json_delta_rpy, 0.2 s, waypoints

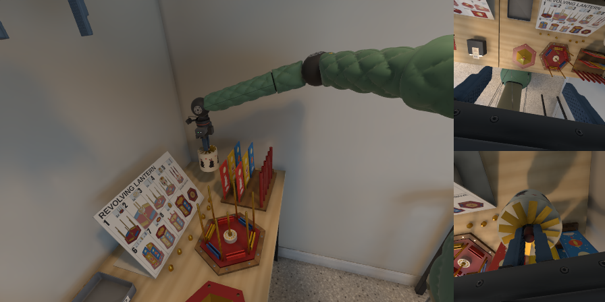R 850 -633 233, 0 0 -100, 14 -99 0, 15. L 737 -65 747, 0 0 -100, 0 -100 0, 110. Base. Camera 350 162 710, 39 -79 -48, -92 -39 -9

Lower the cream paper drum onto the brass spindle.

{"right": {"position": {"x": -16.9, "y": 22.9, "z": 48.5}, "rotation": {"roll": 0.1, "pitch": 0.3, "yaw": 0.0}, "grip": 0.08}, "left": {"position": {"x": 0.5, "y": 0.0, "z": -0.1}, "rotation": {"roll": 0.1, "pitch": 0.1, "yaw": 0.0}}, "base": {"forward": -0.1, "left": 0.0, "turn_left": 0.0}}
